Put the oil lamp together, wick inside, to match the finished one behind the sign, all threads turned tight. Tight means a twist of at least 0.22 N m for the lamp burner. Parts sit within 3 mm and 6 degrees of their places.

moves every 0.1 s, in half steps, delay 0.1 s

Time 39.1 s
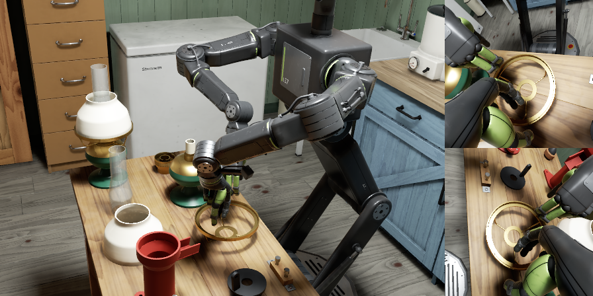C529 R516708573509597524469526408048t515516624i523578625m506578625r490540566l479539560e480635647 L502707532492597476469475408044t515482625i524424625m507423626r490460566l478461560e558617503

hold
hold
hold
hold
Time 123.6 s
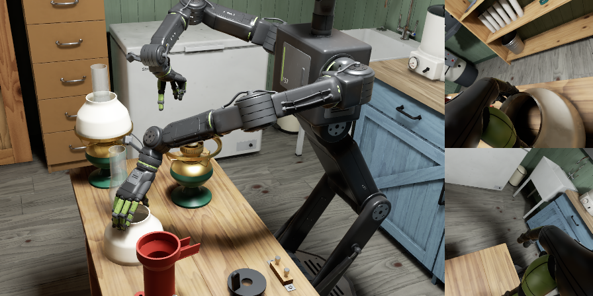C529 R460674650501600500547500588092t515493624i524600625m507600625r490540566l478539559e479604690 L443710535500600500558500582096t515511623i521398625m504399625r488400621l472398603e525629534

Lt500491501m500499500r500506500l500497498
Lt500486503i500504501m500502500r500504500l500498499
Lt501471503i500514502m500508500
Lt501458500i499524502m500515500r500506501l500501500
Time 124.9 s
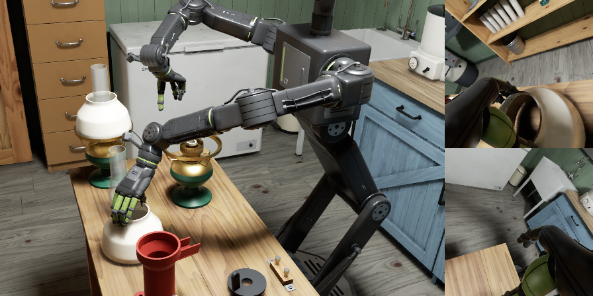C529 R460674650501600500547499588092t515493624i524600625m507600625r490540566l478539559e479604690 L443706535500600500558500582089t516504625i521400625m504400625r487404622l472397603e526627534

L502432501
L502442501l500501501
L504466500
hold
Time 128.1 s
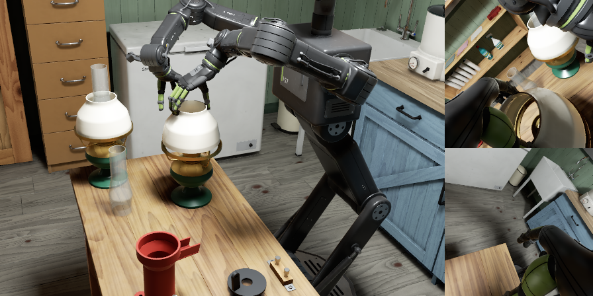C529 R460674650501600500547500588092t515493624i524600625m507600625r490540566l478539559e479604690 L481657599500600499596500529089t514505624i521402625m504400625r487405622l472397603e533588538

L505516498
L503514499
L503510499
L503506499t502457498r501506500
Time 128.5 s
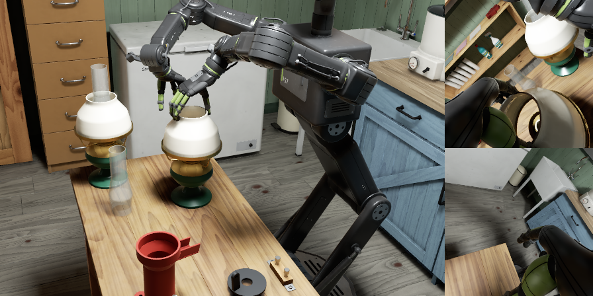C529 R460674650501600500547500588092t515493624i524600625m507600625r490540566l478539559e479604690 L481661599500600499596500529089t514505624i521402625m504400625r487405622l472397603e532590538

L504504500
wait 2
Lt501468501i498519502m501512501r501505500
Lt500489501i499506501m500504500r500502500
L503500499t500501500i500499500m500499500r500499500l500499499
Lt500503500i500498500m500497500r500497500l500497498
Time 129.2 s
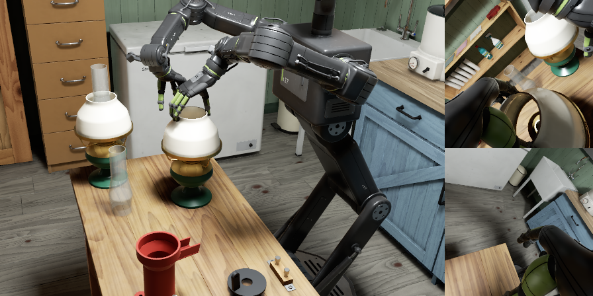C529 R460674650501600500547500588092t515493624i524600625m507600625r490540566l478539559e479604690 L481661599499600499596501529090t515505624i521401625m503400625r487404622l472397603e532590538

Lt500504500m500495500r500495500l500494496
Lt500512496i500487495m501486496r500483496l500490493
Lt501513494i500486494m501489496r500485496
Lt501508496i500490495m500494497l500498499
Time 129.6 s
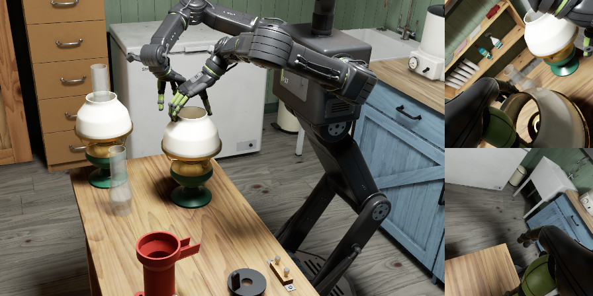C529 R460674650501600500547500588092t515493624i524600625m507600625r490540566l478539559e479604690 L481662599500600499596500529096t515513623i521396624m504393625r487396621l472390599e532590538

Lt500501499i500498499m500500499l500503502
Li500502501l500503502
Lr501500500
Rt500506500i500496500m500495500 Lt500500499
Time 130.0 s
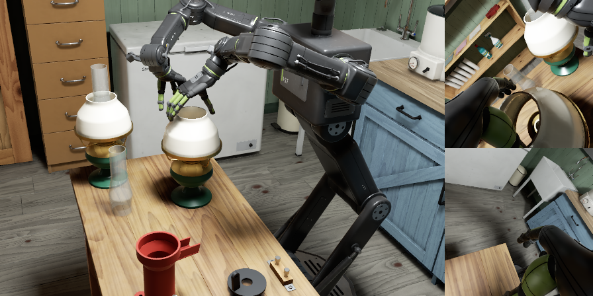C529 R460674650501600500547500588092t515493624i524600625m507600625r490540566l478539559e479604690 L481662599500600499596500529096t515519620i521387620m504387621r487386618l472390598e532590538

Ri500495500 L503486499
Rt500506500i500496500m500495500 L503474499
Rt500504501i500499500m500498500 L503468499
R503498497t500512501i500495501m500494500r500501498l501500499 L503470497
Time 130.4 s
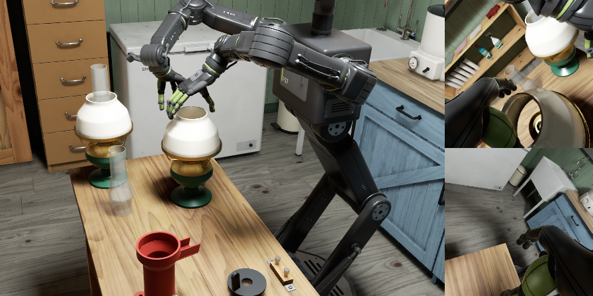C529 R460674650501600500547500588081t515499624i524595626m507595625r490540566l478539559e479604690 L481659599500600499596500529096t515519619i521388621m504387621r488386618l472390598e532589538

R497494486500496500500t499500500i500498500m500499500r500501500l501500500 L504480495
R489490468500488500500r500500501 L504488491
R481480439499468502500t500494499e497476432 L506488468
R474472413499446502500e502466408 L508486441
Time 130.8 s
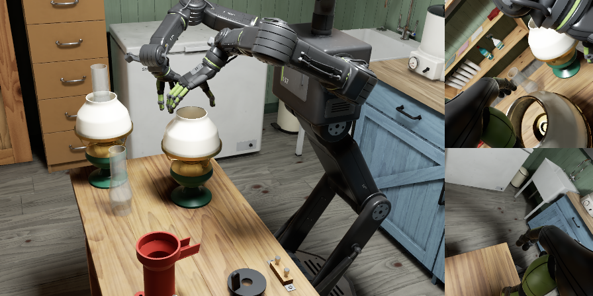C529 R459673647501600500543500590075t515503625i524593626m507593625r490541566l479539559e478604687 L482655599500600499596500529096t515519619i521388621m504387621r488386618l472390598e534587537

R473466399499430502500e505474410 L512486410
R475468400499422502500e507484421 L515492390
R475470406497418501500e510484437 L516496384
R472474414497418501500e512486449 L515500386
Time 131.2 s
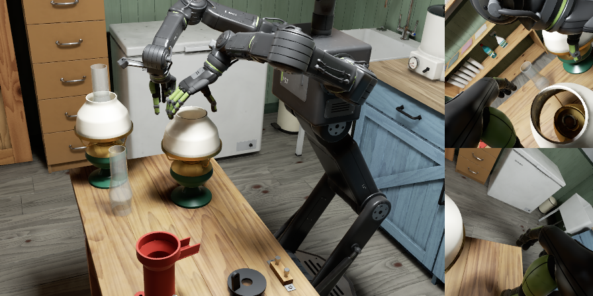C529 R452667627501600500497500600078t515500624i524593626m507593625r490540566l479539559e479598668 L483653581500600499596500529096t515519619i521388621m504387621r488386618l472390598e544588523

R468480419497418501500 L515506386500498500500
R465484420497418503500 L517512386e582534433
R460490420495418502500 L520522390500500500500e581538442
R456496420495418502500 L524532395e580540450
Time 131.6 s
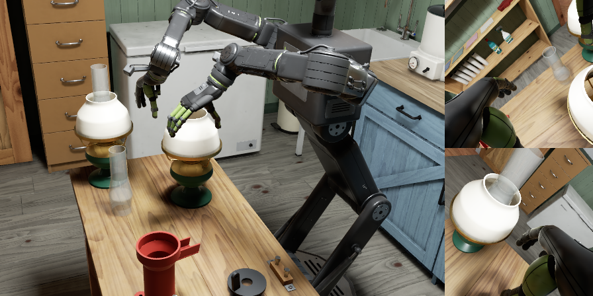C529 R445663608501600501440500580078t515500624i524593626m507593625r490540566l479539559e481596659 L486654556500600499595500530096t515519619i521388621m504387621r488386618l472390598e561594507

R450506420497418501500 L520532416500500500500e563536465
R445516421497418501500 L513524439e543526478
R445532421495422502500 L506512468
R448542424495430502500
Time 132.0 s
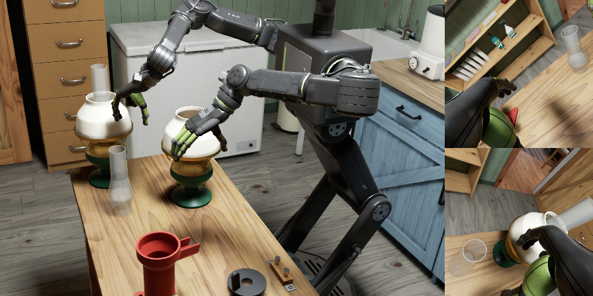C529 R435664590501600501405501532078t515500624i524593626m507593625r490540566l479539559e481599654 L491661537500600500596500529096t515519619i521388621m504387621r488386618l472390598e575602499

R461540442495450502500
R476528463496470500500
R491512484497486501500
hold
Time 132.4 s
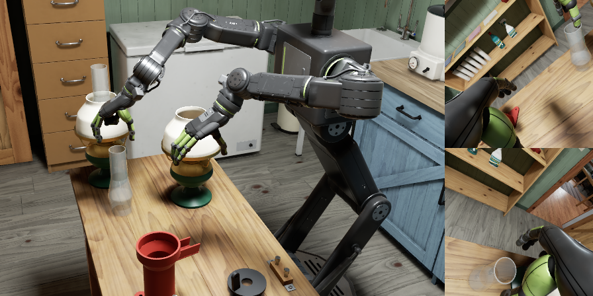C529 R426672577501600501400501493078t515500624i524593626m507593625r490540566l479539559e480608649 L490662535500600500596500529096t515519619i521388621m504387621r488386618l472390598e576602498

hold
hold
R500500504
hold
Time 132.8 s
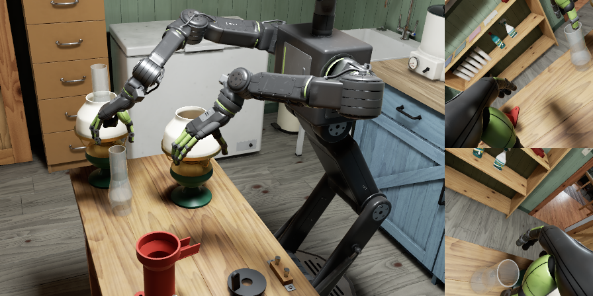C529 R426672576500600500400500491078t515500624i524593626m507593625r490540566l479539559e480609649 L491662535500600500596500530096t515519619i521388621m504387621r488386618l472390598e576602498

R500500504
L500498504
L500498506
hold
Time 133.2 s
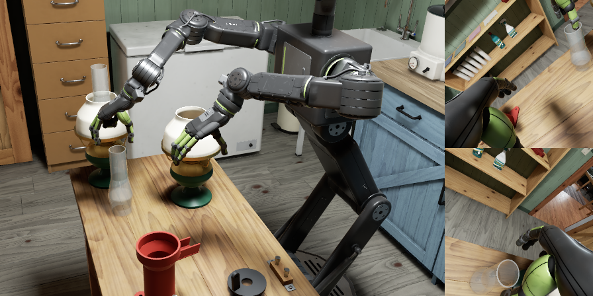C529 R426673576500600500400500492078t515500624i524593626m507593625r490540566l479539559e480609649 L490662535500600500596500530096t515519619i521388621m504387621r488386618l472390598e576602498

hold
hold
R506514507t500507500i500496500m500495500
R511530511
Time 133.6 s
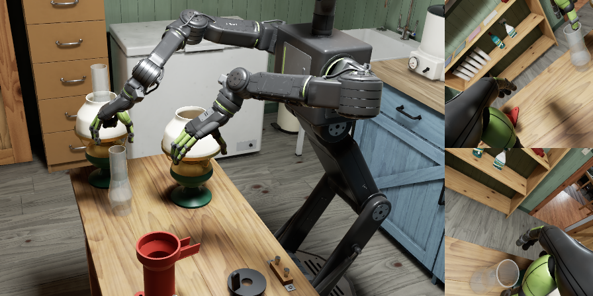C529 R426673576500600500400500492078t515500624i524593626m507593625r490540566l479539559e480609649 L490662536500600500596500529096t515519619i521388621m504387621r488386618l472390598e576602498

R509542510t500506500i500496500m500495500
R504546506497502501500t500506500i500496500m500495500
R503548503t500505500i500496500m500495500
R502538501500500500500t500505500i500496500m500495500
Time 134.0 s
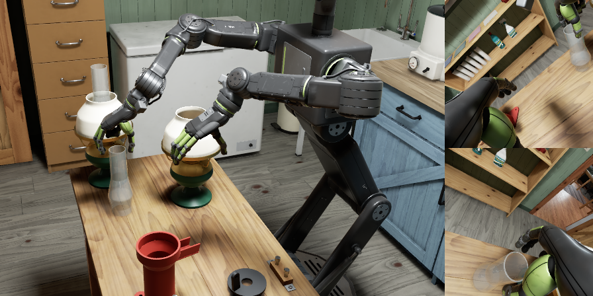C529 R427683578500600499400500492063t515509624i523587626m507586625r490540566l479539559e479612650 L490662536500600500596500530096t515519619i521388621m504387621r488386618l472390598e576602498

R501520503t500504500i500496500m500495500
Rt500504500i500496500m500495500
R502498505t500504500i500496500m500495500
Rt500504500i500495500m500495500
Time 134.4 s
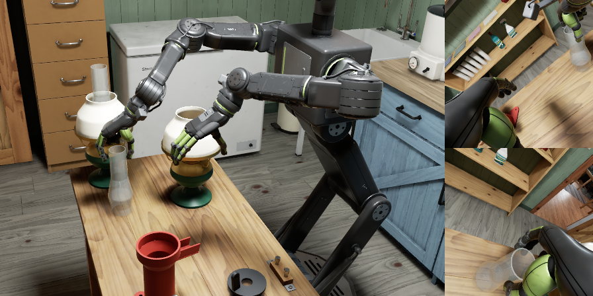C529 R427687577500600500400500492052t515514624i523582626m506580625r490540566l479539559e479615649 L490662536500600500596500530096t515519619i521388621m504387621r488386618l472390598e576602498

Rt500504500i500495500m500495500
Rt500499500i500495500m500499500
R501496503i500495500
Ri500495500
R501496503t500509499i500497499m500495499r500500499
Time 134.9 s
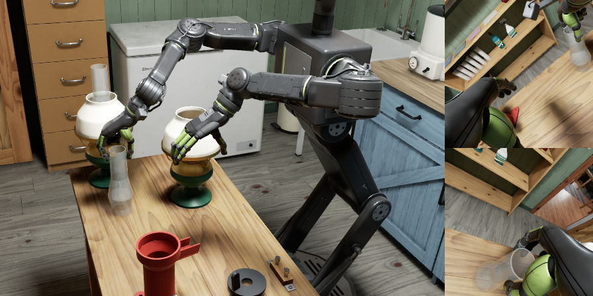C529 R427687578500600500400500492048t515514624i523576626m507577626r490540566l479539559e479615649 L490662536500600500596500530096t515519619i521388621m504387621r488386618l472390598e576602498

Rt502526495i499490498m499488497r500500497l500500498
Rt503540489i498483496m499482494
Rt504541487i498480495m499480493r500500497l500500497
Rt504541486i498478494m500478492r500500497
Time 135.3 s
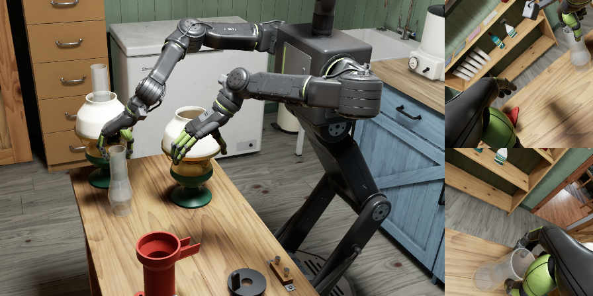C529 R427687578500600500400500492043t515517624i524575625m506575625r490540564l479539558e479615649 L490662536500600500596500530096t515519619i521388621m504387621r488386618l472390598e576602498

Rr500500497l501501498
R501496503r500500497l501501498
Rt503534490i498482496m499482494r500500497l500501498
Rt502529492i498484496m499484495l500500498
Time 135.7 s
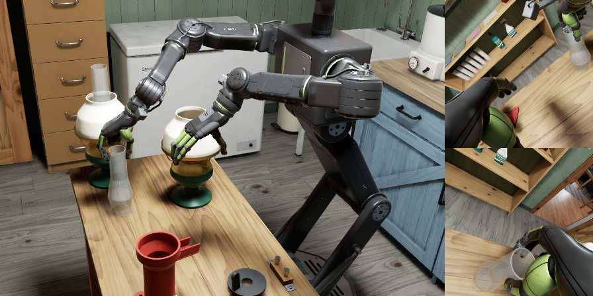C529 R427687578500600500400500492042t515518624i524575625m506575625r490540561l479540555e479615649 L490662536500600500596500530096t515519619i521388621m504387621r488386618l472390598e576602498

Rr500501497l500500498
Ri498484497l500501498
R503488503
R501476503
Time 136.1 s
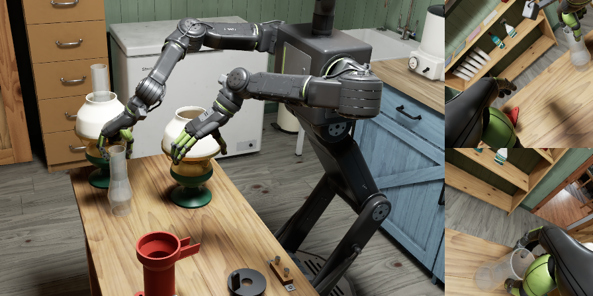C529 R427687577500600500400500492043t515517624i524575625m506575625r490541557l479541552e479615649 L490662536500600500596500530096t515519619i521388621m504387621r488386618l472390598e576602498

R501458503t503532491i498483496m500483495r500501499l500501499
R501438503t502530492i498484496m500484495
R503432503t503533490i497482495m500482494r499502499
R503438503t503537488i497480495m500480494
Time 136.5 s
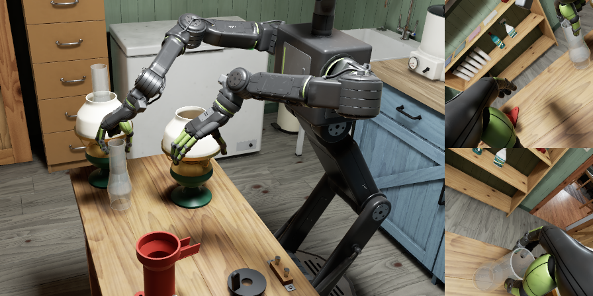C529 R427679577500600500400500492043t515517624i524575625m506575625r490542556l478542551e479611650 L490662536500600500596500530096t515519619i521388621m504387621r488386618l472390598e576602498

R501458503t504541485i497478494m500479492
R501478503
Rt504541486
hold
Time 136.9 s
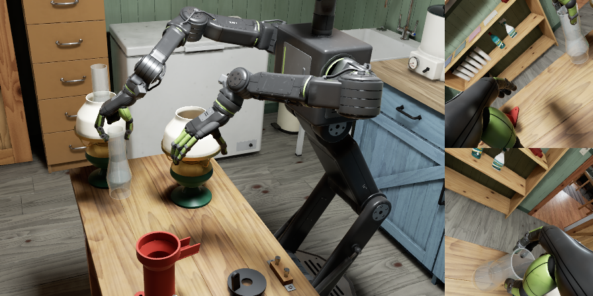C529 R427670577500600500400500492042t515517624i523575625m506575625r490543556l478542551e480607651 L490662536500600500596500530096t515519619i521388621m504387621r488386618l472390598e576602498

hold
R508480507500498500500
R516460508
R527426513499494502500
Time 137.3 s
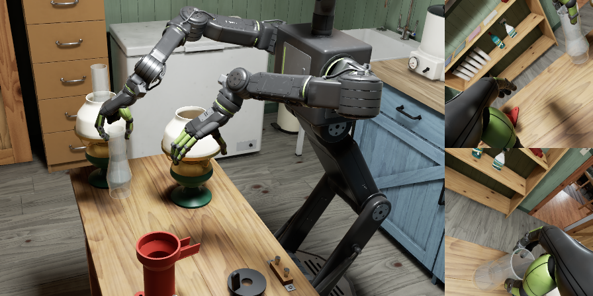C529 R427669578500600500400500492043t515517624i523574625m506575625r490543556l478542551e480606652 L490662536500600500596500530096t515519619i521388621m504387621r488386618l472390598e576602498

R535400514500490500500
R537380515500488500500
R536376512500486500500
R536374512500484500500
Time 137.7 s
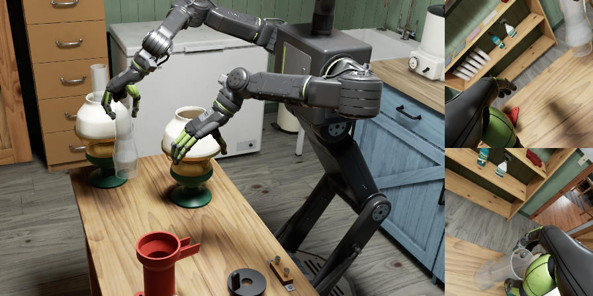C529 R434650580500600500401500486043t515517624i523574625m506575625r490543556l478542551e482595658 L490662536500600500596500530096t515519619i521388621m504387621r488386618l472390598e576602498

R538376513500482500500
R543380517500482500500
R550384522500482500500
R564392527500482500500
